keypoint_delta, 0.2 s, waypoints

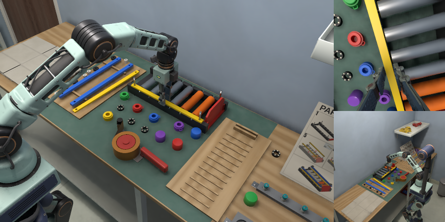R 11 854 939, 0 100 0, 60 0 80, 24. Base. Camera 924, 2 70 71, 100 -2 0

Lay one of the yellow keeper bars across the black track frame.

R500500500496500496502500505 B500500500
